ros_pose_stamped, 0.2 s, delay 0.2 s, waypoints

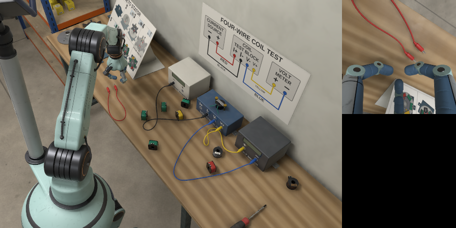R 388 419 87, 1 2 -100, 7 100 2, 25, tips 0 -21 132, 18 10 133, -18 10 133. Base. Camera -86 -629 1173, 38 51 -77, 80 -60 0
pose: {position: {x: 0.3879, y: 0.4190, z: 0.0868}, orientation: {x: 0.033, y: 0.999, z: 0.012, w: 0.002}}
gripper: {position: 0.0252}
thumb: {thumb_x: 0.0000, thumb_y: -0.0208, thumb_z: 0.1323}
index: {index_x: 0.0178, index_y: 0.0101, index_z: 0.1325}
middle: {middle_x: -0.0178, middle_y: 0.0102, middle_z: 0.1328}
base: {forward: 0.0000, left: 0.0000, turn_left: 0.000}

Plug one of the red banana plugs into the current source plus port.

pose: {position: {x: 0.3497, y: 0.4518, z: 0.0835}, orientation: {x: -0.139, y: 0.990, z: 0.001, w: -0.001}}
gripper: {position: 0.0253}
index: {index_x: 0.0176, index_y: 0.0099, index_z: 0.1325}
middle: {middle_x: -0.0174, middle_y: 0.0099, middle_z: 0.1327}
base: {forward: 0.0006, left: 0.0000, turn_left: -0.001}
